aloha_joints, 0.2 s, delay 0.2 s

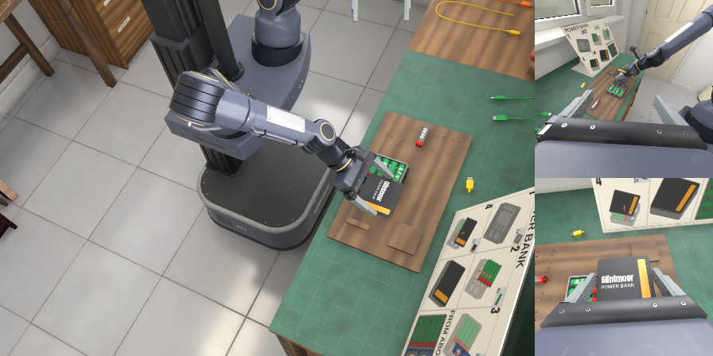R joints 25 29 27 119 56 -25 101, 548 -236 81, 71 0 -70, 1 -100 1, 101. L joints -10 -3 -12 116 52 57 80, 407 101 301, 33 -85 -42, -92 -38 4, 110. Torso joints 429. Base. Camera 750 -836 1270, -34 38 -86, 87 46 -15
[-0.166, -0.045, -0.216, 2.023, 0.911, 0.992, 1.398, 1.00, 0.445, 0.500, 0.467, 2.071, 0.975, -0.443, 1.760, 0.92, 0.429, 0.000, 0.000, 0.000]

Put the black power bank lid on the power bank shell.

[-0.166, -0.044, -0.216, 2.023, 0.912, 0.991, 1.397, 1.00, 0.458, 0.493, 0.511, 2.159, 0.902, -0.512, 1.860, 0.83, 0.429, 0.000, 0.000, 0.000]
